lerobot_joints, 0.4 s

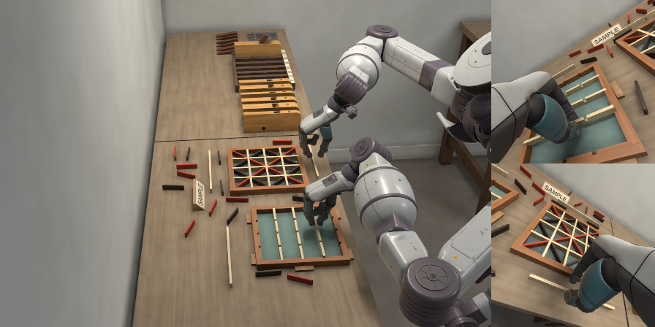R joints 129 72 -89 140 62 -85 77, 575 -254 53, -6 0 -100, 99 -14 -6, 5, tips 22 40 153, 24 76 155, 9 54 93. L joints 114 43 -78 135 44 -104 92, 626 76 37, 10 3 -99, -98 -16 -10, 0, tips 22 -47 154, 25 -69 155, 9 -55 83. Torso joints 301. Base. Camera 898 1373 1109, -5 -83 -55, -100 7 -2
{"right_j1.pos": 129.4, "right_j2.pos": 71.9, "right_j3.pos": -88.9, "right_j4.pos": 140.3, "right_j5.pos": 62.3, "right_j6.pos": -85.2, "right_j7.pos": 77.3, "right_grip.pos": 4, "right_thumb_x.pos": 21.7, "right_thumb_y.pos": 40.0, "right_thumb_z.pos": 153.0, "right_index_x.pos": 23.6, "right_index_y.pos": 76.2, "right_index_z.pos": 154.6, "right_middle_x.pos": 8.9, "right_middle_y.pos": 54.2, "right_middle_z.pos": 92.7, "left_j1.pos": 113.9, "left_j2.pos": 42.6, "left_j3.pos": -78.2, "left_j4.pos": 135.5, "left_j5.pos": 43.8, "left_j6.pos": -104.5, "left_j7.pos": 91.8, "left_grip.pos": 0, "left_thumb_x.pos": 21.5, "left_thumb_y.pos": -47.0, "left_thumb_z.pos": 153.6, "left_index_x.pos": 24.9, "left_index_y.pos": -69.0, "left_index_z.pos": 155.4, "left_middle_x.pos": 8.5, "left_middle_y.pos": -54.8, "left_middle_z.pos": 83.5, "t1.pos": 301.2, "forward.pos": 0.0, "left.pos": 0.0, "turn_left.pos": 0.0}

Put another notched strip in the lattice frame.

{"right_j1.pos": 128.2, "right_j2.pos": 72.3, "right_j3.pos": -89.3, "right_j4.pos": 140.4, "right_j5.pos": 60.8, "right_j6.pos": -84.1, "right_j7.pos": 77.7, "right_grip.pos": 4, "right_thumb_x.pos": 21.6, "right_thumb_y.pos": 40.0, "right_thumb_z.pos": 153.1, "right_index_x.pos": 23.6, "right_index_y.pos": 76.8, "right_index_z.pos": 154.6, "right_middle_x.pos": 8.9, "right_middle_y.pos": 54.2, "right_middle_z.pos": 92.2, "left_j1.pos": 112.8, "left_j2.pos": 42.6, "left_j3.pos": -78.9, "left_j4.pos": 135.5, "left_j5.pos": 42.3, "left_j6.pos": -104.1, "left_j7.pos": 92.0, "left_grip.pos": 0, "left_thumb_x.pos": 21.5, "left_thumb_y.pos": -46.9, "left_thumb_z.pos": 153.6, "left_index_x.pos": 24.8, "left_index_y.pos": -69.1, "left_index_z.pos": 155.4, "left_middle_x.pos": 8.5, "left_middle_y.pos": -54.0, "left_middle_z.pos": 84.0, "t1.pos": 301.2, "forward.pos": -0.1, "left.pos": 0.0, "turn_left.pos": 0.0}
